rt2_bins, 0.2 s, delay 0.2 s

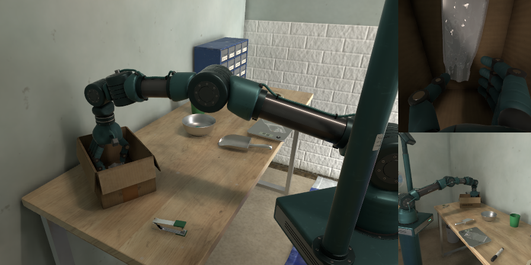R 470 658 47, 0 0 -100, -28 96 0, 54, tips 0 -37 145, 35 36 147, 12 35 146, -12 35 147, -35 35 147. Camera -432 592 580, 86 -24 -44, -26 -96 0

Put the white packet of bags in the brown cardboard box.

0 128 127 164 135 125 128 144 128 128 128 128 128 128 128 128 128 128 128 128 128 128 128
